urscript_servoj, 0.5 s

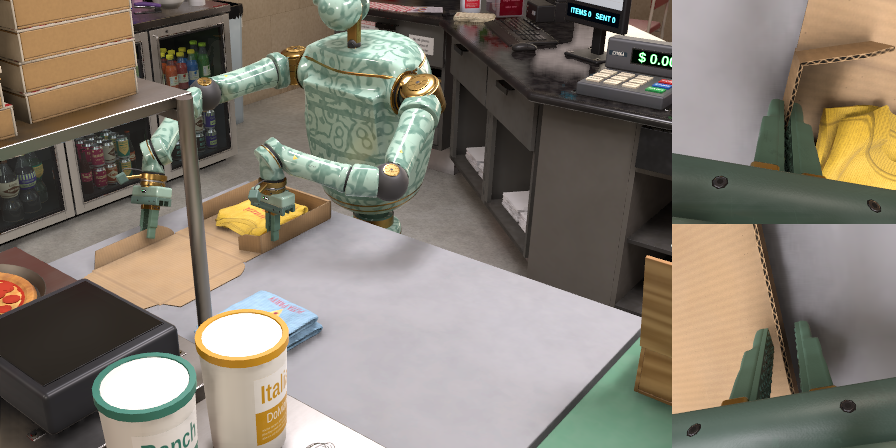R joints 95 15 -107 47 114 -54 44, 722 -126 881, 40 24 -89, 7 -97 -23, 20. L joints 71 26 -65 95 107 -126 109, 516 124 887, 6 1 -100, 8 -100 0, 3. Torso joints 292. Base. Camera 1730 1556 1810, -64 -64 -43, -70 71 -1
servoj([1.6601, 0.2590, -1.8680, 0.8134, 1.9879, -0.9469, 0.7737]) # right
rq_move(209) # right
servoj([1.2451, 0.4609, -1.1424, 1.6615, 1.8646, -2.2026, 1.9022]) # left
rq_move(249) # left
set_torso([0.292])
set_base([0.000, 0.000, 0.0000])

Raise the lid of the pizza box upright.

servoj([1.6617, 0.2619, -1.8683, 0.8174, 1.9879, -0.9484, 0.7754]) # right
rq_move(228) # right
servoj([1.2462, 0.4606, -1.1436, 1.6615, 1.8657, -2.2046, 1.9021]) # left
rq_move(244) # left
set_base([0.000, 0.000, -0.0001])
